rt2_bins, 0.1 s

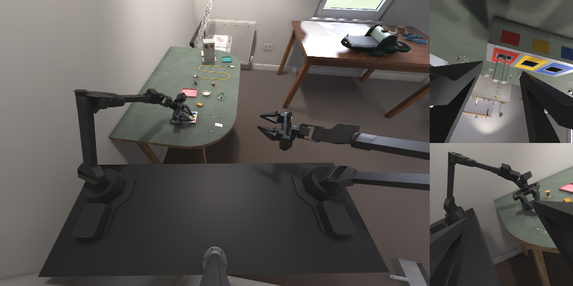R 244 -190 1067, 34 94 -5, 93 -35 -9, 66. L 484 140 850, -6 -74 -67, 100 -9 1, 40. Camera -136 -1 1494, 55 -1 -83, -1 -100 0

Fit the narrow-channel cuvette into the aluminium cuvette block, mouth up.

0 128 128 128 128 128 128 0 127 129 128 129 130 128 102
